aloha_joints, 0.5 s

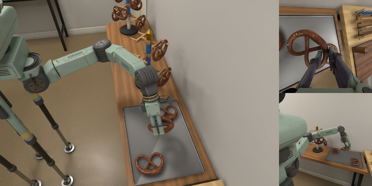R joints -18 98 77 87 82 76 -59, 759 -348 151, 15 -44 -89, -23 -89 40, 20. Torso joints 604. Base. Camera 599 -762 871, 12 66 -74, 98 -19 0
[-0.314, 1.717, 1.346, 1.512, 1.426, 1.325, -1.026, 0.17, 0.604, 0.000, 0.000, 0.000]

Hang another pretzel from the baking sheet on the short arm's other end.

[-0.729, 1.660, 1.190, 1.866, 1.256, 1.282, -1.547, 0.13, 0.604, 0.000, 0.000, 0.000]
